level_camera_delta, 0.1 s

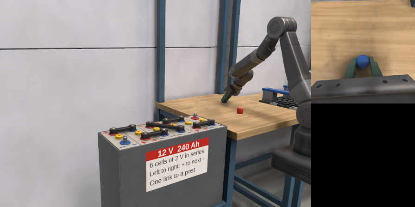R 456 365 1646, -37 80 47, 79 0 62, 31. Base. Camera 1236, 0 23 97, 100 0 0

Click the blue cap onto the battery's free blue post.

R499494499500500500469 B500500500
